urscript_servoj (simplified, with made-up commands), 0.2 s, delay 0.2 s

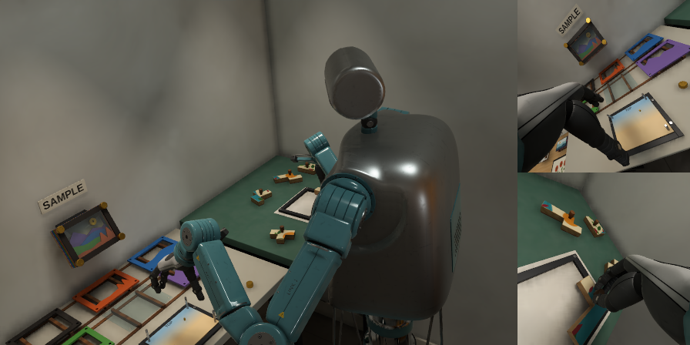R joints 14 -1 25 125 -37 -112 38, 335 -441 916, -7 7 -99, 9 -99 -8, 7, tips 16 36 124, 24 58 125, 7 58 125. L joints 20 49 -5 129 41 -92 31, 441 324 1008, 0 0 -100, -100 0 0, 96, tips 15 12 123, 21 -106 124, 4 -106 125. Torso joints 350. Base. Camera -232 1079 1787, 43 -79 -44, -90 -43 -11
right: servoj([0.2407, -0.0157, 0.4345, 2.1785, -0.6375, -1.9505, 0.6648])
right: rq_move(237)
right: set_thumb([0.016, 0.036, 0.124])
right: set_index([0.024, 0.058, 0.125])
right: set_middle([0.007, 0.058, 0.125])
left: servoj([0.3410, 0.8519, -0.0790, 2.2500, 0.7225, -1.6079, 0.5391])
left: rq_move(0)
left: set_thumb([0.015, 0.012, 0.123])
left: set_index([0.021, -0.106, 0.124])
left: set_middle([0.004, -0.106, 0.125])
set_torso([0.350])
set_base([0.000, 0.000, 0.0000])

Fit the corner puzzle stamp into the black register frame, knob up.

right: servoj([0.2101, -0.0265, 0.4191, 2.1666, -0.6482, -1.9019, 0.6899])
right: rq_move(255)
right: set_thumb([0.015, 0.041, 0.124])
right: set_index([0.023, 0.056, 0.125])
right: set_middle([0.006, 0.057, 0.125])
set_base([0.000, 0.000, -0.0001])
